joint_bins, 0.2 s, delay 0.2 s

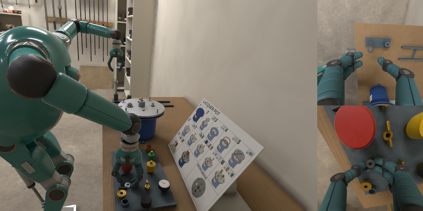R joints 58 96 -71 108 -94 55 -137, 382 -457 29, 1 -1 -100, 97 -23 1, 18, tips 0 -18 146, 12 17 147, -12 17 147. L joints 94 108 -74 115 -75 83 28, 395 424 248, 1 0 -100, 100 -1 1, 34, tips 0 26 145, 12 -25 147, -12 -25 146. Torso joints 434. Base. Camera 296 -1024 561, 27 89 -37, 96 -26 9

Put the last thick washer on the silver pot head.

128 128 128 128 128 128 128 13 128 129 128 128 127 128 128 126 128 128 128 128 128 128 128 128 69 128 128 128 128 128 128 128 128 128 128 128 128 128
